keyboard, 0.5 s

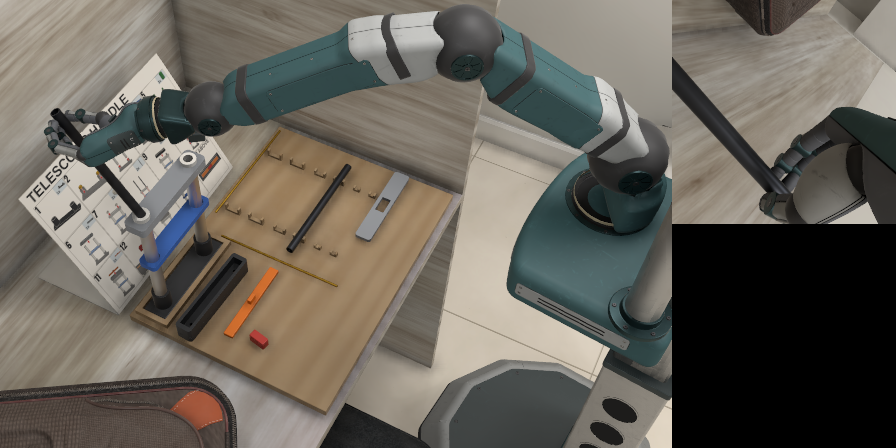R -391 951 929, -79 13 60, -56 21 -80, 11, tips 15 33 124, 21 58 126, 4 60 125. Base. Camera 1456, 0 79 62, 100 -1 0

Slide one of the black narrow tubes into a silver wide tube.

> d54 r10 s3 i1 j16 x11 thumb 1 4 -1 index 0 -3 -2 middle 0 -1 0
